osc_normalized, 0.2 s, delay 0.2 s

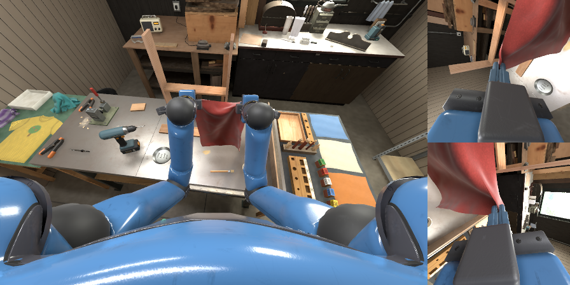R 553 -126 541, 81 0 -58, 58 0 81, 4. L 553 88 564, 82 0 -57, -57 0 -82, 3. Base. Head 0 58. Camera 99 0 968, 53 0 -85, 0 -100 0

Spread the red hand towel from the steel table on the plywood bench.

[0.002, -0.002, -0.001, 0.000, 0.000, 0.000, 0.96, 0.002, -0.002, -0.001, 0.000, 0.000, 0.000, 0.98, -0.080, 0.066, 0.053, 0.000, 0.000]
